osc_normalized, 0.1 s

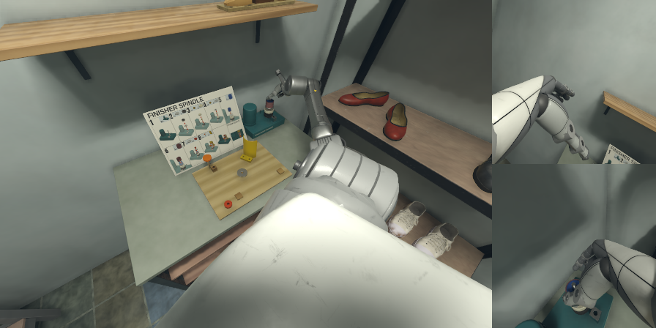R 530 -860 186, 70 6 -71, 5 -100 -3, 33, tips 13 17 134, 16 85 136, 7 47 80, -11 44 71. L 505 106 562, 48 -77 -43, -88 -42 -23, 104, tips 9 10 133, 25 -112 135, 6 -113 135, -11 -113 131. Base. Head -53 50. Camera 101 -63 674, 38 -51 -77, -80 -60 0

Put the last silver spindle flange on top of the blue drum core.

[-0.003, 0.007, 0.007, 0.000, 0.000, 0.000, 0.37, -0.003, -0.007, 0.000, 0.000, 0.007, 0.000, 0.000, 0.000, 0.000, 0.000, 0.000, 0.000, 0.000, 0.000, 0.000, 0.000, 0.000, 0.000, -1.00, 0.000, 0.000, 0.000, 0.000, 0.000, 0.000, 0.000, 0.000, 0.000, 0.000, 0.000, 0.000, 0.000, 0.000, 0.000, 0.000, 0.000]
